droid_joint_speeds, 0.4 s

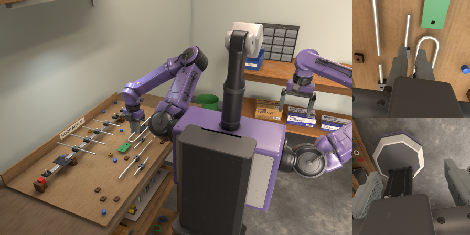R joints 151 51 60 117 -12 -115 95, 380 -189 300, 0 0 -100, 0 -100 0, 94. L joints 132 -11 -67 132 81 -65 89, 253 500 98, 0 0 -100, 9 100 0, 15. Torso joints 644. Base. Camera -698 -145 859, 78 35 -52, 40 -92 -1

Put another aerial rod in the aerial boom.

[0.00, 0.01, 0.00, 0.00, 0.00, 0.00, 0.00, 0.00, -0.03, 0.03, 0.09, 0.02, 0.07, 0.10, -0.04, 0.84, 0.000, 0.000, 0.000, 0.000]
